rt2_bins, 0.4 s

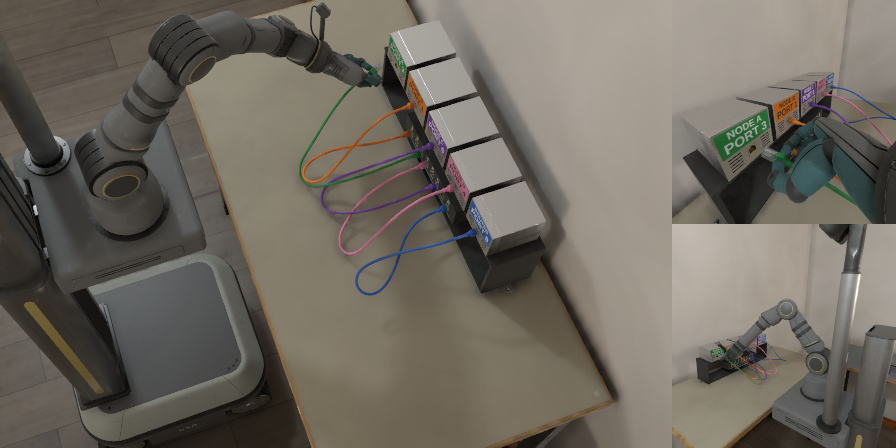R 592 100 957, 74 19 -64, 26 -97 2, 2, tips 16 28 91, 15 49 92, 5 37 53. Base. Camera 129 -837 2351, 18 41 -89, 94 -35 2

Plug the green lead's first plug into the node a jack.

0 135 128 122 129 126 131 255 128 128 128 128 128 128 128 128 128 128 128 128
